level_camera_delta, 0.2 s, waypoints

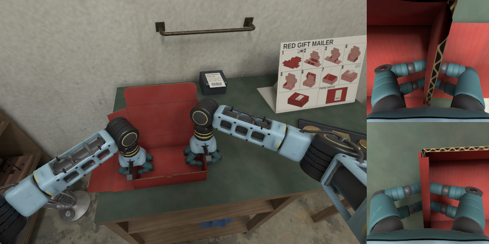R 65 577 320, 2 98 -20, -99 0 -11, 3, tips 19 -12 106, 19 7 104, -19 8 102, -19 -10 103. L -163 602 307, 1 100 1, -99 1 -13, 0, tips 19 5 106, 19 -7 106, -19 -5 106, -19 8 106. Base. Camera 594, 0 74 67, 100 0 0

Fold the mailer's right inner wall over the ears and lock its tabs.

R499515500499499500497t500508493i500486488m500489492r500516489 L499511499499499500501t500491495i500514490m500512490r500487491 B500500500
